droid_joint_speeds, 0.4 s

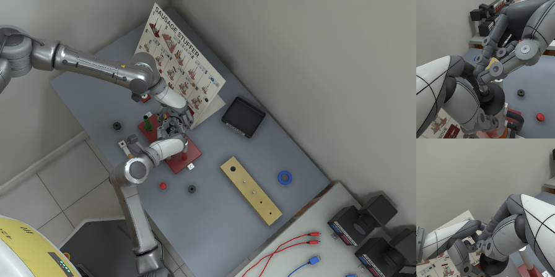R joints 15 4 -55 98 -44 -69 136, 590 70 302, 65 58 -50, 67 -74 0, 0, tips 17 39 134, 19 52 134, 7 47 73, -11 44 65. L joints 57 45 -73 92 102 -41 -11, 593 78 232, -36 -21 -91, -50 87 0, 56, tips 13 -14 134, 25 -85 135, 6 -86 135, -11 -47 60. Torso joints 911. Base. Camera 321 -219 1340, 27 15 -95, 65 -76 7

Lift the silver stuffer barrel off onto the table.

[0.00, 0.00, 0.00, 0.00, 0.00, 0.00, 0.00, 1.00, 0.000, 0.000, 0.000, 0.000, 0.000, 0.000, 0.000, 0.000, 0.000, 0.000, 0.000, 0.000, 0.05, 0.06, 0.02, 0.09, 0.00, -0.03, 0.08, 0.60, 0.000, 0.000, 0.000, 0.000, 0.000, 0.000, 0.000, 0.000, 0.000, 0.000, 0.000, 0.000, 0.000, 0.000, 0.000, 0.000]
